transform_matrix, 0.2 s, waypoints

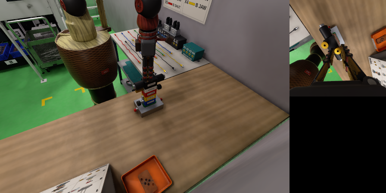R 602 23 269, 0 0 -100, 75 -66 0, 23. Base. Camera 937 -314 650, -48 46 -74, 69 72 0
matrix: 0.658 0.753 0.004 0.602 0.753 -0.658 0.001 0.023 0.004 0.003 -1.000 0.269; gripper: 0.023
base: 0.000 0.000 0.000

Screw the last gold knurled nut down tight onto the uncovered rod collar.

matrix: 0.920 0.392 0.007 0.602 0.392 -0.920 -0.001 0.022 0.006 0.004 -1.000 0.271; gripper: 0.038
